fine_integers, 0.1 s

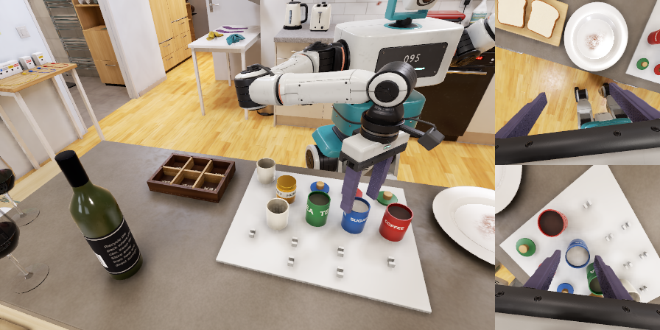R 477 -279 1017, 0 0 -100, 34 -94 0, 68. L 421 131 1204, 0 0 -100, 0 -100 0, 128. Base. Camera 866 -566 1445, -79 9 -60, 14 99 -5
47673,-27935,101695,-30915,-5497,18,6765,42056,13118,120425,31413,-4,12,12800,0,0,0

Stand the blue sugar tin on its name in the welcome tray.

47673,-27936,99395,-30907,-5501,10,6765,42067,13109,120425,31415,-4,10,12800,-3,2,3
